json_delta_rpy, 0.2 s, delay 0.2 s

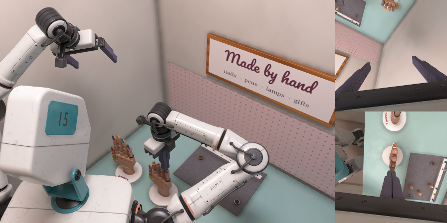R 327 -220 1037, 0 0 -100, 80 -60 0, 1. L 495 15 1379, 56 -10 -82, -5 99 -15, 128. Base. Camera -338 -342 1930, 73 11 -68, 9 -99 -6

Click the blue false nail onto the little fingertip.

{"right": {"position": {"x": -0.5, "y": 0.7, "z": -9.9}, "rotation": {"roll": 0.0, "pitch": 0.0, "yaw": 0.2}}}
